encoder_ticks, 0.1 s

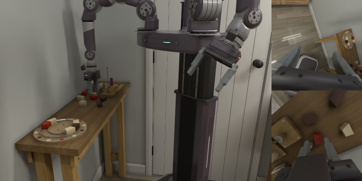R joints 42 59 35 87 -9 0 -145, 302 -408 57, 0 0 -100, 92 38 0, 44. L joints 69 11 46 117 81 36 50, 270 374 283, 55 -21 -81, 20 -91 37, 94. Torso joints 941. Base. Camera 845 806 463, -55 -78 -30, -81 58 -1
2528,2720,2442,3032,1941,2047,394,44,2836,2169,2568,3378,2969,2463,2618,94,941,0,0,2048

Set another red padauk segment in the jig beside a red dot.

2522,2761,2445,2988,1943,2048,403,39,2837,2169,2568,3378,2969,2463,2618,94,941,0,0,2048
